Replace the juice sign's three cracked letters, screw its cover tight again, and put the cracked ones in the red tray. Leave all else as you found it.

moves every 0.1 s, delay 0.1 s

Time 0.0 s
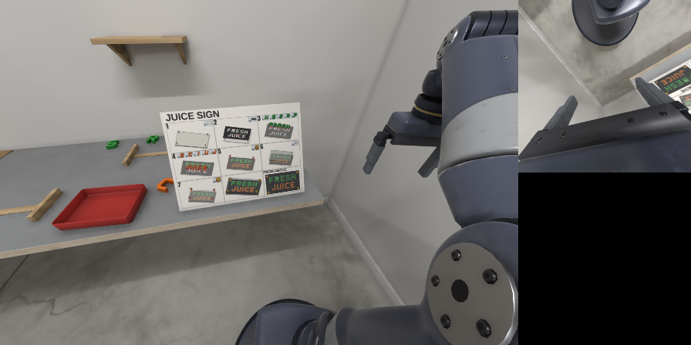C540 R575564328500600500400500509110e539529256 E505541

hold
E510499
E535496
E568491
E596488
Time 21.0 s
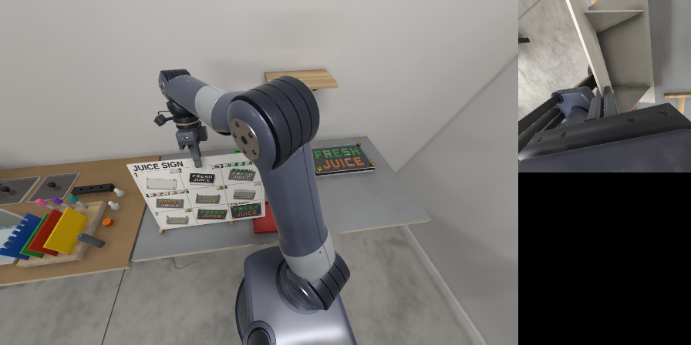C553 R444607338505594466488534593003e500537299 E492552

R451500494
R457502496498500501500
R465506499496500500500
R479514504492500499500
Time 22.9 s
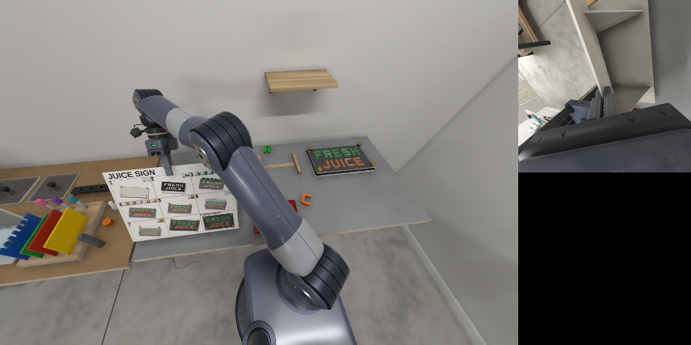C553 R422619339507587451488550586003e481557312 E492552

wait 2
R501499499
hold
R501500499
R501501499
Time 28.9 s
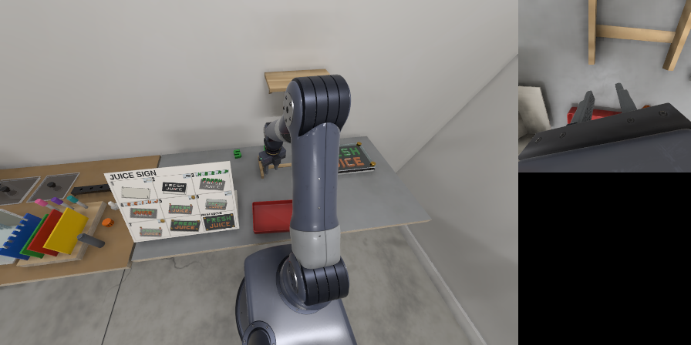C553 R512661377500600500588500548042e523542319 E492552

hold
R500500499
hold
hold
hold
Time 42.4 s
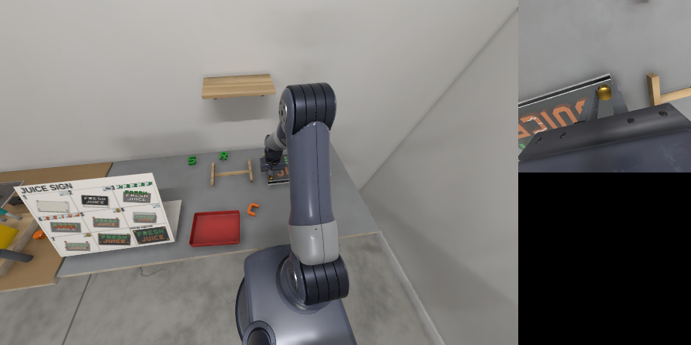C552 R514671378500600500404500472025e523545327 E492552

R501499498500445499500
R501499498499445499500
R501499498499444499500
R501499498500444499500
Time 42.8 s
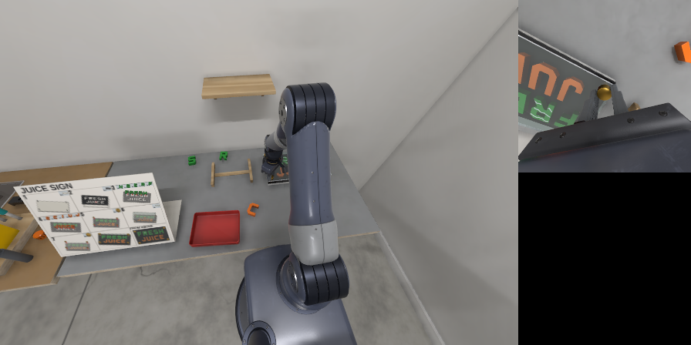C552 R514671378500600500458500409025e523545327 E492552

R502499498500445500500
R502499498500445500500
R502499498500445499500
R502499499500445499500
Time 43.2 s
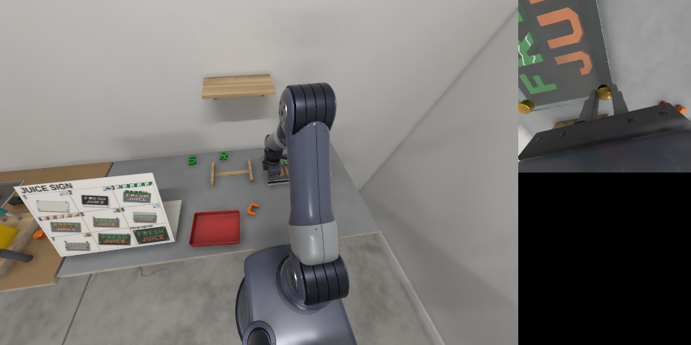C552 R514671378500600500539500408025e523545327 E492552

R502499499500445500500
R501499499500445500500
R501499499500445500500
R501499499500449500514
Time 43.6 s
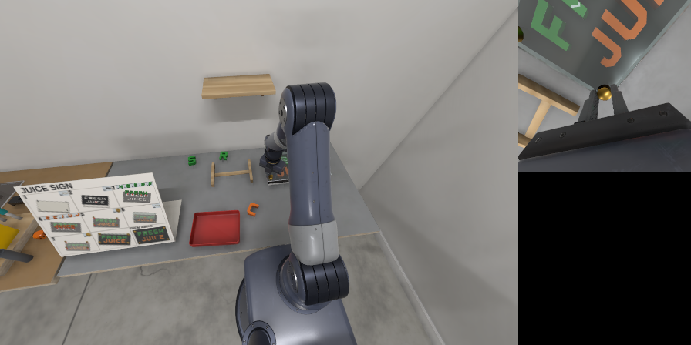C552 R514671377500600500595500467025e523545327 E492552

R501499499500469500507
R501499499500489500500
hold
hold
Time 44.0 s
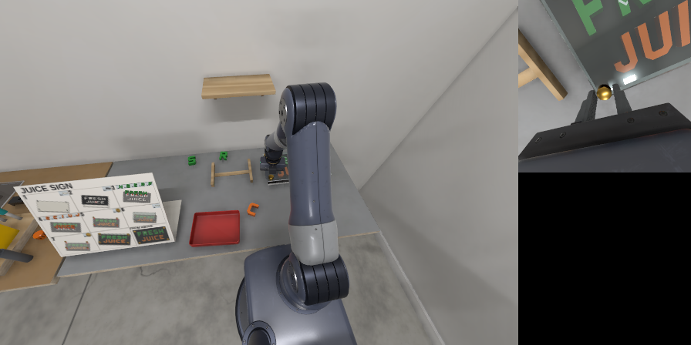C552 R514671377500600500600500495032e523545327 E492552

hold
R500500500500523500500
R500500500500547500500
R501499499501555500500
R501499499501555500500
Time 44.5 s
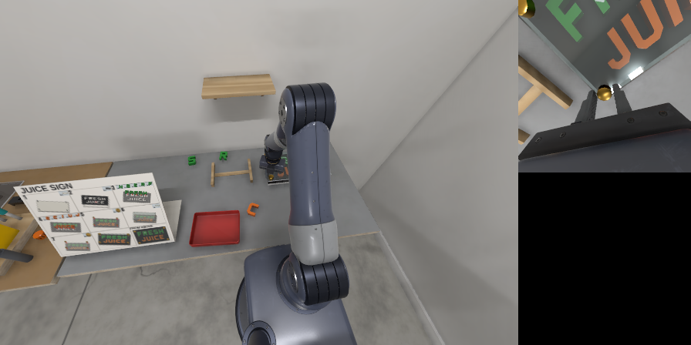C552 R514671378500600500588500452032e523545327 E492552

R501499499500555500500
R500500499500555500500
R500500499500554500500
R500500499500555500500
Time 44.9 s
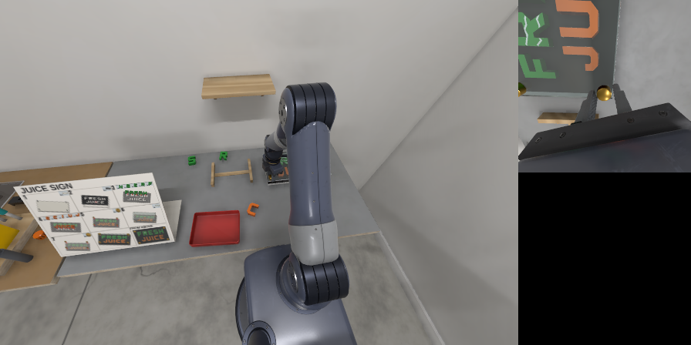C552 R514671377500600500523500403032e523545327 E492552

R501499500500555501500
R501499500500555501500
R501499499500555500500
R500499499500555500500
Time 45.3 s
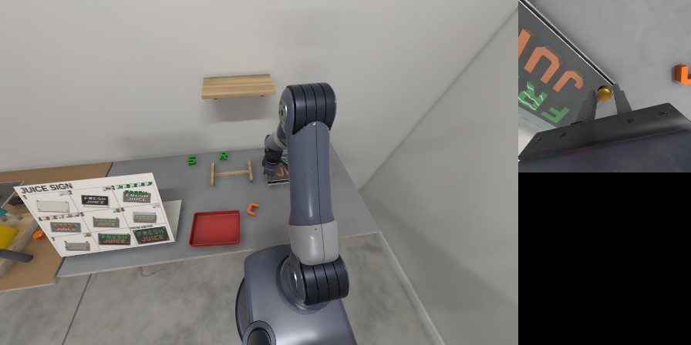C552 R514671378500600500443500418032e523545327 E492552

R500499499500555500500
R501499499500555500500
R501500499500554500500
R501500499500555500500
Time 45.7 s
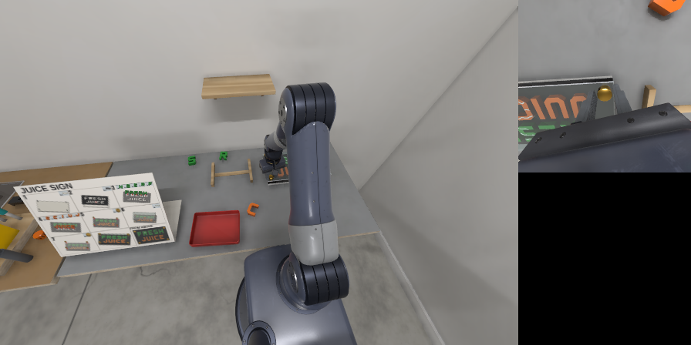C552 R514671377500600500401500488032e523545327 E492552

R500499500501555500500
R500499500501555500500
R500499499500555501500
R501500499500555501500
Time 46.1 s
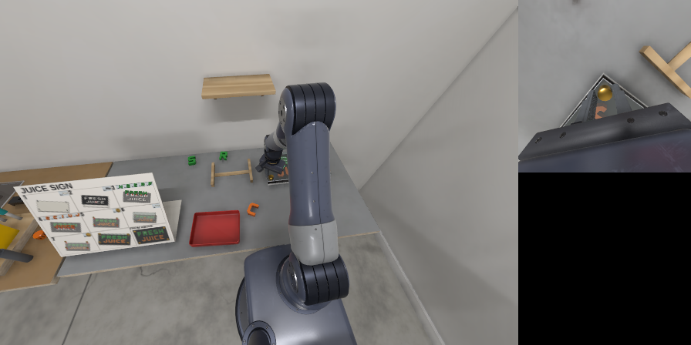C552 R514671378500600500424500565032e523545327 E492552

R501500499500555500500
R501499499500555500500
R500499500501555500500
R500499499501555500500
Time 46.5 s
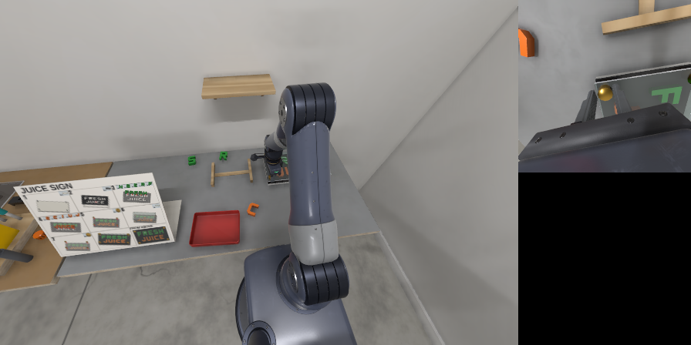C552 R514671378500600500497500600032e523545327 E492552

R500499499500556500500
R501499499500556500500
R501500499500555500500
R501500499500551500500
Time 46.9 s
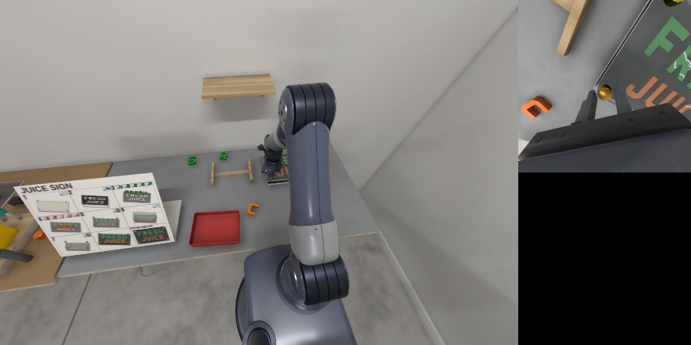C552 R514671377500600500573500568032e523545327 E492552

R500499500501531500500
R500499500501511500500
hold
R501500499500500500486
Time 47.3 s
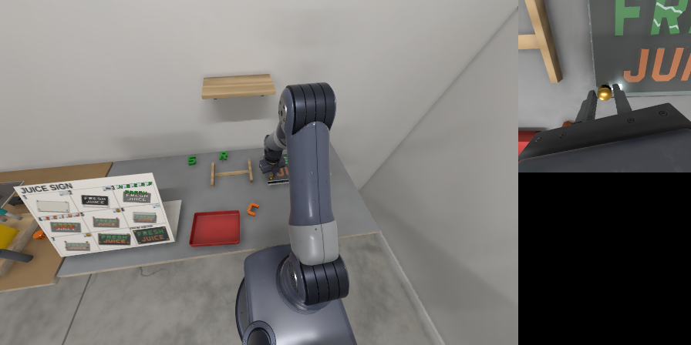C552 R514671378500600500593500536032e523545327 E492552

hold
hold
hold
R501499499500496500500
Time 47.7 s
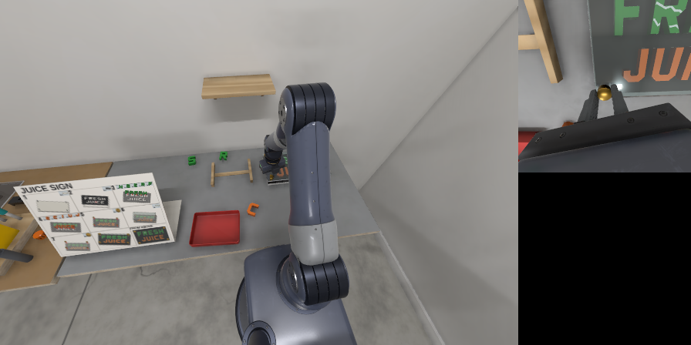C552 R514671378500600500593500536025e523545327 E492552

R501499499500477500490
R501499499500456500500
R501499499500447500500
R500499499499446500500
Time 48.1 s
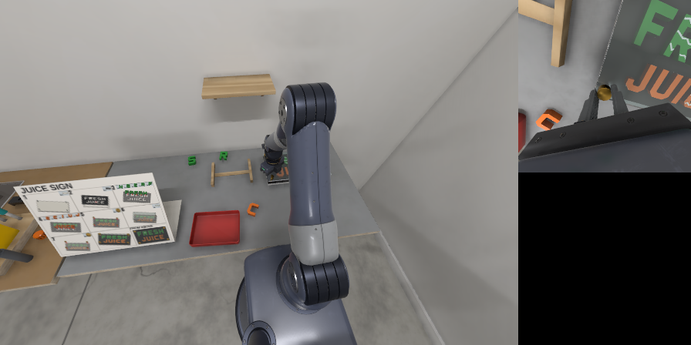C552 R514671378500600500561500579025e523545327 E492552

R500499499499445500500
R500499499500445500500
R500499499500445500500
R500499498500444500500
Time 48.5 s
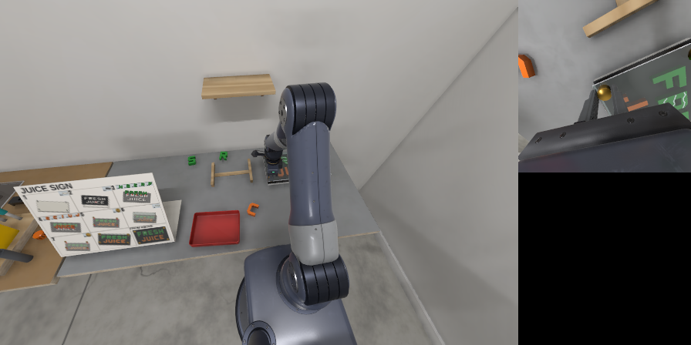C552 R514671378500600500482500598025e523545327 E492552

R500499498500445500500
R501499498500445500500
R501499498500445500500
R501499498500445499500
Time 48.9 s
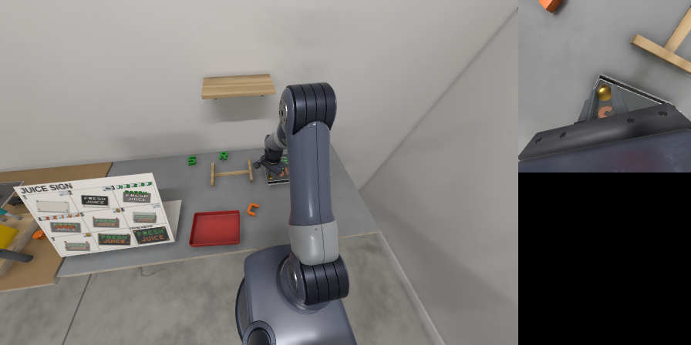C552 R514671378500600500415500552025e523545327 E492552

R501499498500445499500
R501499498500445499500
R501499498499445499500
R501499498500445499500
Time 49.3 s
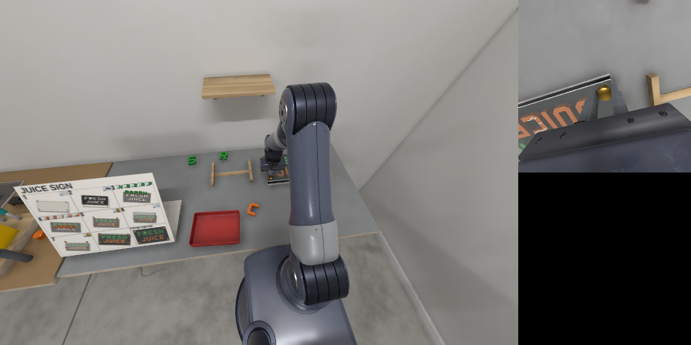C552 R514671378500600500404500472025e523545327 E492552

R501499498500444499500
R501499498500445499500
R501499498500445499500
R501499498500445499500
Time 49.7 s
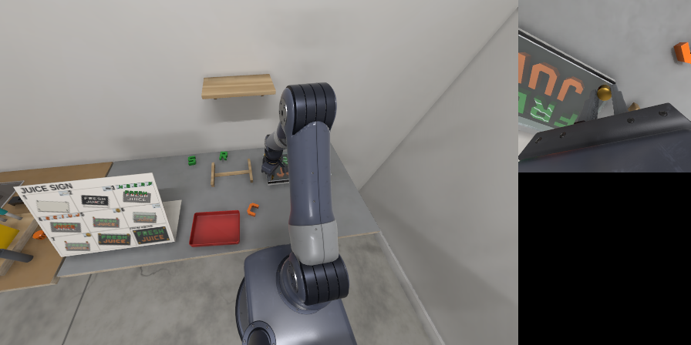C552 R514671378499600500457500410025e523545327 E492552

R501499498500444499500
R501499498500444499500
R501499498500445500500
R501499499500445500500
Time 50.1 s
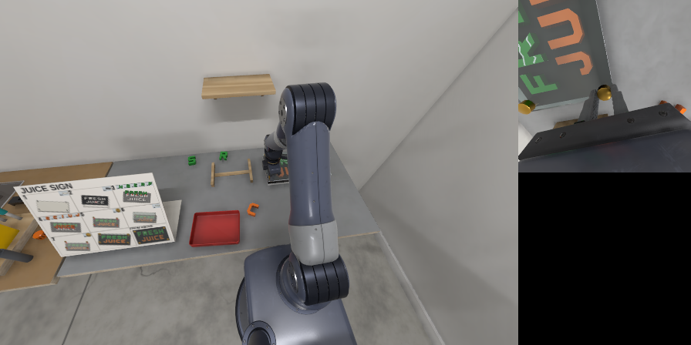C552 R514671378500600500538500408025e523545327 E492552

R501499499500445500500
R501499499500445500500
R501499499500445500500
R501499499500449500514
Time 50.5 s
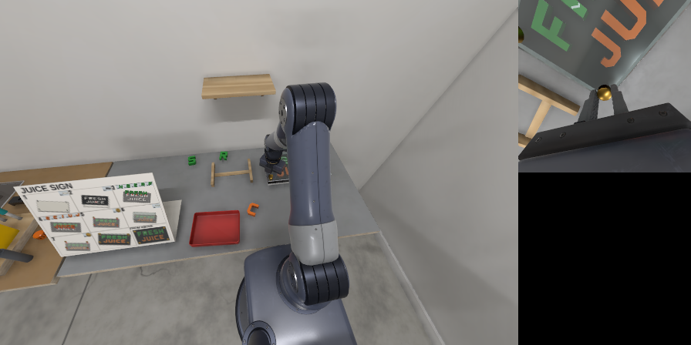C552 R514670378500600500594500467025e523545327 E492552

R501499499500468500507
hold
hold
R501500499501500500500
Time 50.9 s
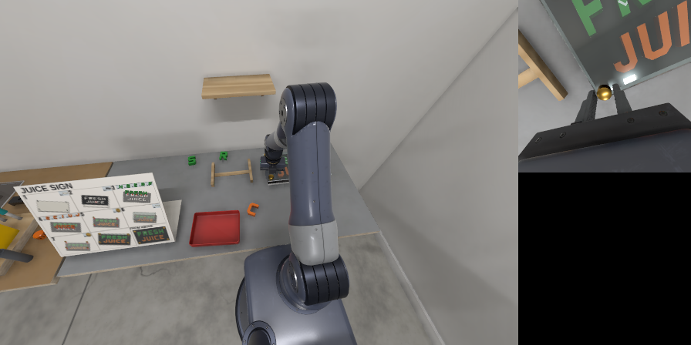C552 R514670378500600500600500495032e523545327 E492552

hold
R500499499500500500500
hold
hold
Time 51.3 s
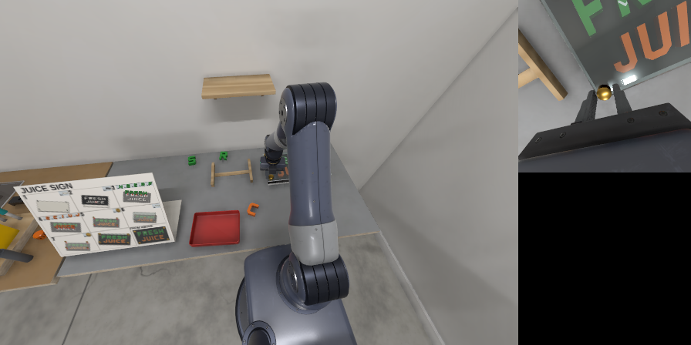C552 R514670377500600500600500495032e523545327 E492552

R501500500500523500500
R501500500500547500500
R501499499500554500500
R500499499500555500500
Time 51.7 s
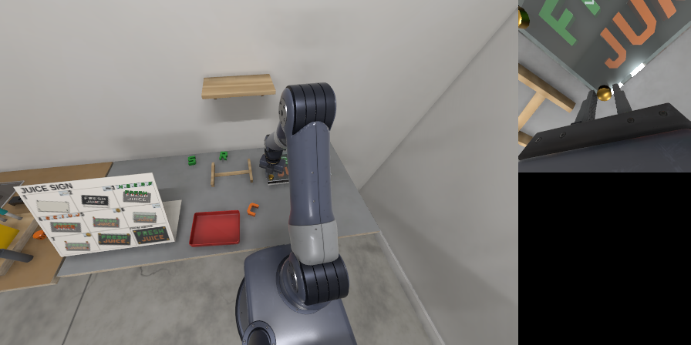C552 R514671378500600500582500443032e523545327 E492552

R500499499500555500500
R500499499500555500500
R501499499501555500500
R501500499501555500500
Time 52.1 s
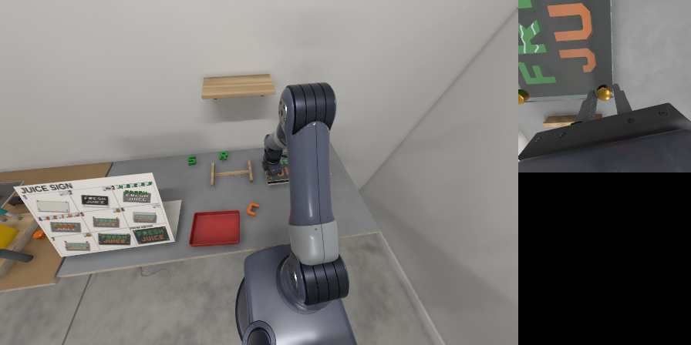C552 R514670377500600500513500401032e523545327 E492552

R500500499500555500500
R500499499500555501500
R501499500500555501500
R501499500500555500500
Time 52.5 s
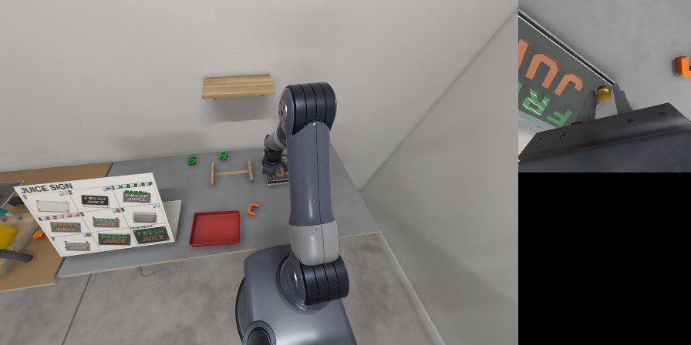C552 R514670377500600500435500424032e523545327 E492552

R500500499500555500500
R500500499500555500500
R501499499500554500500
R501499499500554500500
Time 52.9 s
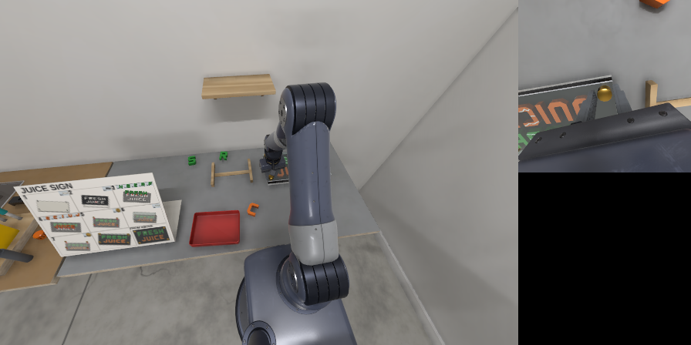C552 R514670378500600500400500497032e523545327 E492552

R501499499500556500500
R500499500501556500500
R500499500501556500500
R501500499500555501500
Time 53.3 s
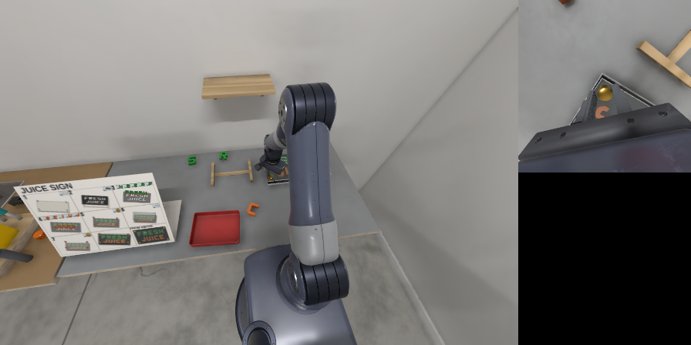C552 R514670378501600500431500573032e522545327 E492552

R501500499500555501500
R500499499500555500500
R500499499501555500500
R501499499501555500500
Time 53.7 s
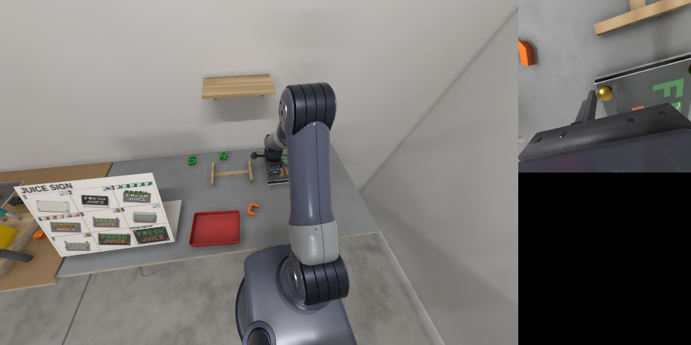C552 R514670377500600500508500600032e523545327 E492552

R501499499500555500500
R500500499500555500500
R500500500500555500500
R501499500500551500500
